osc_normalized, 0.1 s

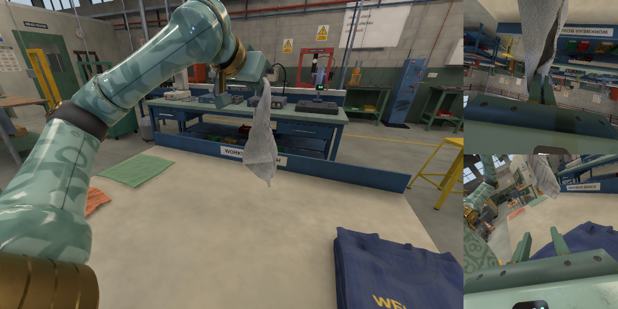R 503 -71 1036, 0 99 -17, 98 -3 -18, 39. L 567 354 1247, 86 6 -51, -6 100 2, 3. Base. Head 45 26. Camera 175 65 1304, 64 63 -44, 70 -71 0

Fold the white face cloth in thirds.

[0.000, 0.000, 0.000, 0.000, 0.000, 0.000, 0.29, 0.059, -0.098, 0.000, 0.000, 0.005, -0.025, 0.98, -0.023, 0.036, 0.028, 0.000, 0.000]
